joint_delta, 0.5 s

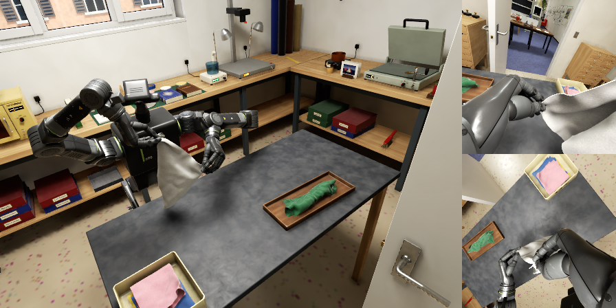R joints 150 34 -97 74 133 -92 124, 485 -92 393, 1 87 -48, 37 -45 -81, 0, tips 11 47 121, 19 52 125, 3 57 127, -13 47 122, -27 49 110. L joints 102 47 -67 120 61 -61 110, 523 39 218, 19 -79 -58, -98 -20 -5, 0, tips 16 -47 125, 23 -55 127, 3 -44 124, -12 -47 122, -28 -49 109. Torso joints 179. Base. Camera 1292 -344 823, -70 47 -54, 59 80 -8

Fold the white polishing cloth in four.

R479483521477483459297500t508525486i501483492m502486493r500500500l500500500 L552517502499579439420501t503464481i495524489m502506496l500500500 B500500500
